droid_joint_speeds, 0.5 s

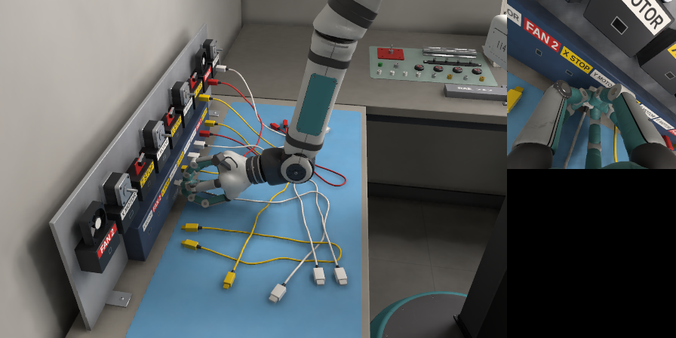R joints 8 81 87 8 -61 106, 761 -131 49, 92 -26 -31, -35 -89 -29, 9, tips 0 -11 141, 5 -2 138, 7 9 141, -2 15 143, -12 -12 143. Torso joints 896. Camera 723 708 688, -10 -80 -59, -99 14 -1

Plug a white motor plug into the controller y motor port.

[-0.01, -0.02, 0.07, 0.01, -0.05, 0.01, 1.00, 0.000, 0.000, 0.000, 0.000, 0.000, 0.000, 0.000, 0.000, 0.000, 0.000, 0.000, 0.000, 0.000, 0.000, 0.000, 0.000]
